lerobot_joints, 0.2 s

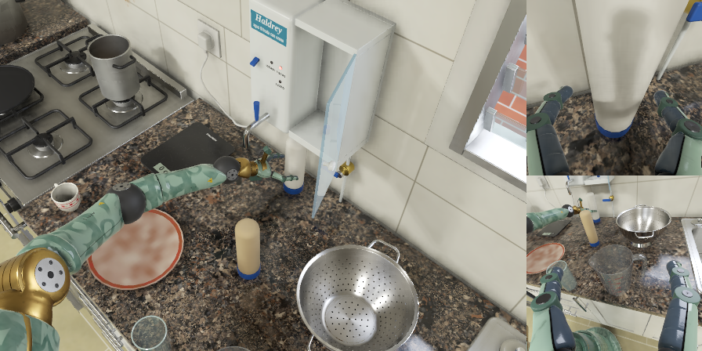R joints 29 55 4 144 97 -63 95, 303 -99 292, 43 85 -31, 88 -47 -7, 83, tips 0 -50 96, 0 49 97. L joints 35 63 -27 48 -90 12 -114, 484 598 84, 87 35 -34, 37 -93 0, 69, tips 0 40 96, 0 -40 96. Torso joints 437. Camera 411 -214 1010, 1 65 -76, 100 -1 0
{"right_j1.pos": 29.2, "right_j2.pos": 54.8, "right_j3.pos": 4.1, "right_j4.pos": 143.5, "right_j5.pos": 96.7, "right_j6.pos": -63.0, "right_j7.pos": 94.7, "right_grip.pos": 100, "right_thumb_x.pos": 0.0, "right_thumb_y.pos": -49.5, "right_thumb_z.pos": 96.4, "right_index_x.pos": 0.0, "right_index_y.pos": 49.0, "right_index_z.pos": 96.9, "left_j1.pos": 35.0, "left_j2.pos": 63.3, "left_j3.pos": -26.7, "left_j4.pos": 48.1, "left_j5.pos": -89.8, "left_j6.pos": 12.1, "left_j7.pos": -113.6, "left_grip.pos": 82, "left_thumb_x.pos": 0.0, "left_thumb_y.pos": 39.8, "left_thumb_z.pos": 96.5, "left_index_x.pos": 0.0, "left_index_y.pos": -39.7, "left_index_z.pos": 96.5, "t1.pos": 437.2}

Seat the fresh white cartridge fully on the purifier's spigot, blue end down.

{"right_j1.pos": 29.3, "right_j2.pos": 54.8, "right_j3.pos": 4.0, "right_j4.pos": 143.5, "right_j5.pos": 96.7, "right_j6.pos": -63.0, "right_j7.pos": 94.7, "right_grip.pos": 100, "right_thumb_x.pos": 0.0, "right_thumb_y.pos": -49.5, "right_thumb_z.pos": 96.5, "right_index_x.pos": 0.0, "right_index_y.pos": 49.0, "right_index_z.pos": 96.9, "left_j1.pos": 35.0, "left_j2.pos": 63.3, "left_j3.pos": -26.7, "left_j4.pos": 48.2, "left_j5.pos": -89.8, "left_j6.pos": 12.0, "left_j7.pos": -113.6, "left_grip.pos": 77, "left_thumb_x.pos": 0.0, "left_thumb_y.pos": 37.7, "left_thumb_z.pos": 96.5, "left_index_x.pos": 0.0, "left_index_y.pos": -37.2, "left_index_z.pos": 96.7, "t1.pos": 437.2}
